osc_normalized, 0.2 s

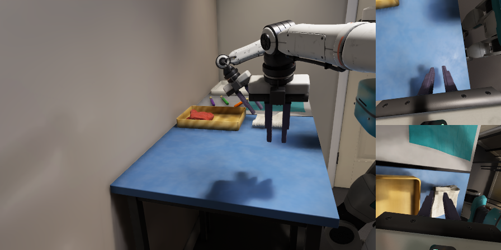R 463 -297 52, -57 3 -82, -82 7 57, 30. L 376 203 133, -1 -26 -97, -100 2 1, 24. Base. Camera 380 882 416, 31 -89 -34, -95 -31 -7

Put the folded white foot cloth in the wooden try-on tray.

[-0.013, 0.013, 0.080, -0.114, -0.109, -0.338, 0.54, 0.000, 0.000, 0.000, 0.000, 0.000, 0.000, 0.62, 0.000, 0.000, 0.000]
